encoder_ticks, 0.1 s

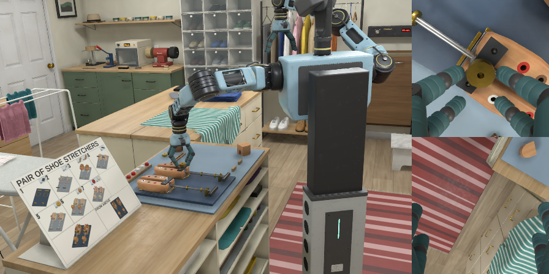R joints 134 -14 -120 35 147 -105 -45, 469 62 1375, 0 0 -100, 0 100 0, 112, tips 19 -66 131, 19 66 131, -19 66 131, -19 -66 131. L joints 79 129 -111 114 -97 61 83, 157 575 962, 0 0 -100, -12 99 0, 31, tips 18 23 131, 19 -24 131, -19 -24 131, -19 24 131. Torso joints 828. Base. Camera -1503 590 1605, 95 -7 -31, -9 -99 -5
3569,1893,681,2447,3717,853,1531,112,19,-66,131,19,66,131,-19,66,131,-19,-66,131,2948,3516,791,3349,945,2742,2993,31,18,23,131,19,-24,131,-19,-24,131,-19,24,131,828,0,0,2048

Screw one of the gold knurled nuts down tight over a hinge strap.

3570,1896,681,2454,3717,857,1533,112,19,-66,131,19,66,131,-19,66,131,-19,-66,131,2971,3523,782,3325,948,2752,3395,30,18,23,131,19,-24,131,-19,-24,131,-19,23,131,829,0,0,2048
